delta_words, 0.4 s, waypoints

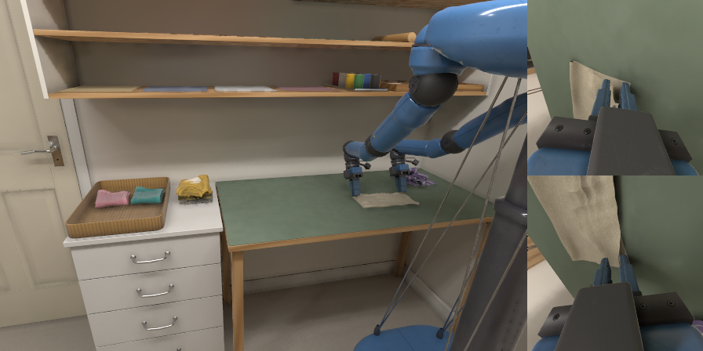R 705 594 1372, 9 88 -46, -14 47 87, 18. L 457 594 1317, 9 88 -46, -14 47 87, 18. Base. Camera 620, 1 36 93, 100 -2 0

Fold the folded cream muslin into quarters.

R left 2 up 4 away 13 tipaway 11 tipleft 3 L left 2 up 4 away 13 tipaway 11 tipleft 2 B500500500
